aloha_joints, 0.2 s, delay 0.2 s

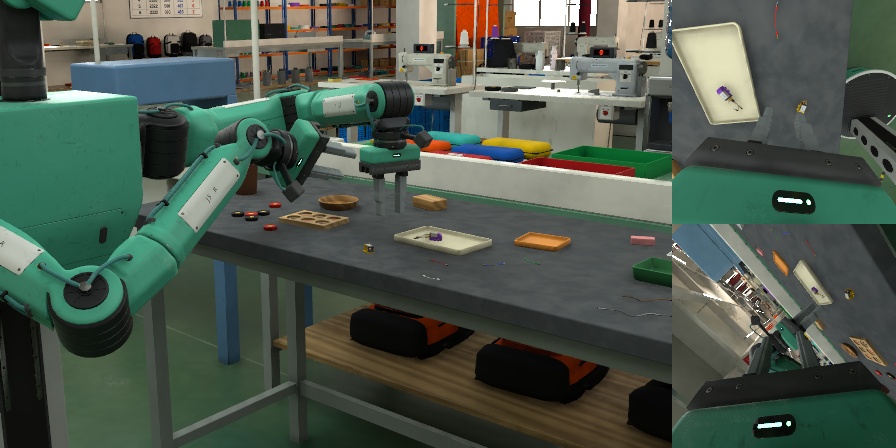R joints 66 -14 -66 98 41 -50 143, 419 386 200, 17 95 -26, -53 -14 -83, 36. L joints 76 98 -65 116 -84 98 -1, 392 554 86, 0 0 -100, -33 -94 0, 33. Torso joints 481. Camera 1403 -721 458, -65 72 -24, 74 67 -1
[1.325, 1.712, -1.141, 2.018, -1.460, 1.716, -0.016, 0.30, 1.149, -0.250, -1.149, 1.710, 0.714, -0.878, 2.501, 0.33, 0.481]

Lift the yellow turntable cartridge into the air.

[1.277, 1.771, -1.193, 2.159, -1.472, 1.615, -0.095, 0.30, 1.149, -0.251, -1.149, 1.708, 0.715, -0.878, 2.501, 0.33, 0.481]
